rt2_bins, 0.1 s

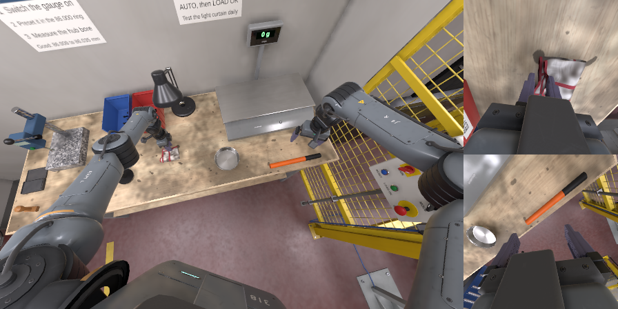R 604 -216 268, 0 0 -100, 0 -100 0, 94. L 482 490 32, -9 -6 -99, -88 -47 11, 26. Base. Camera 214 15 902, 35 10 -93, 27 -96 0

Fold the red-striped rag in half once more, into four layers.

0 128 128 128 128 128 128 0 128 128 128 128 128 128 185 128 128 128
